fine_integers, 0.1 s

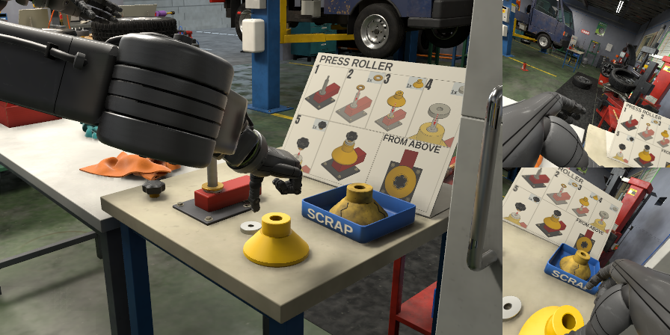R 524 -246 100, 23 20 -95, 96 -18 19, 44, tips 13 0 105, 13 78 105, 5 36 62, -9 34 55, -18 33 50. L 479 270 374, 49 -73 -47, -84 -55 -3, 81, tips 13 10 103, 18 -89 104, 3 -89 105, -11 -90 102, -24 -88 86. Base. Camera 2 -864 427, 57 75 -32, 79 -61 -1
52410,-24608,10004,-23613,-20013,-4832,4412,1308,48,10459,1257,7796,10542,515,3646,6199,-867,3413,5515,-1797,3252,5002,47899,27027,37378,20640,-11372,12521,8060,1264,1031,10331,1775,-8899,10427,336,-8948,10526,-1057,-9013,10209,-2364,-8787,8574,0,0,0

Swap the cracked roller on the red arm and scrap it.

52283,-24360,7342,-23515,-20083,-4826,4414,1303,56,10460,1261,7812,10540,517,3646,6208,-869,3411,5458,-1730,3258,4952,47925,27021,37373,20641,-11355,12506,8060,1263,1028,10332,1776,-8898,10428,336,-8947,10526,-1057,-9014,10208,-2364,-8786,8575,9,-15,0
